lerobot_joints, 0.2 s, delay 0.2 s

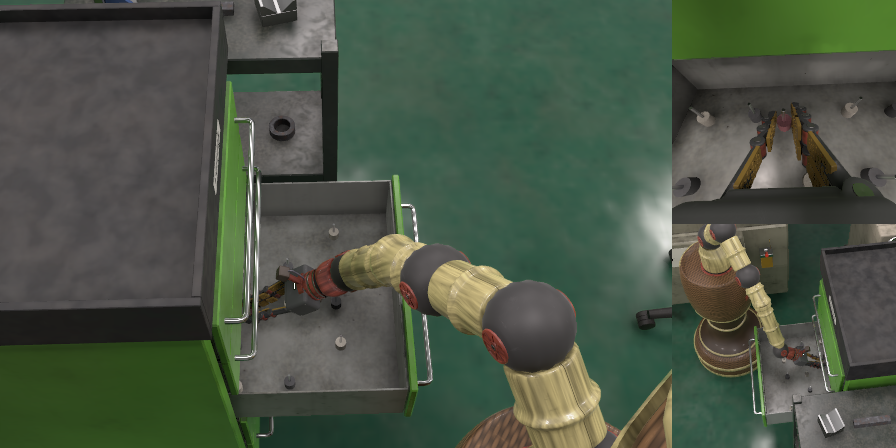R joints 28 47 74 30 -87 -42 -142, 719 -150 59, 65 41 -63, 54 -84 1, 23. Torso joints 125. Camera 181 397 1617, 27 -46 -85, -86 -52 0
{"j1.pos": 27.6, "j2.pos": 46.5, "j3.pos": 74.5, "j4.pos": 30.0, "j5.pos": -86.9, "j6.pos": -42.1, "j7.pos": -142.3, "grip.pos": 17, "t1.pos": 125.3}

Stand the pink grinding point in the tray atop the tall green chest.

{"j1.pos": 34.1, "j2.pos": 32.0, "j3.pos": 80.3, "j4.pos": 39.9, "j5.pos": -92.0, "j6.pos": -45.3, "j7.pos": -143.6, "grip.pos": 14, "t1.pos": 125.3}
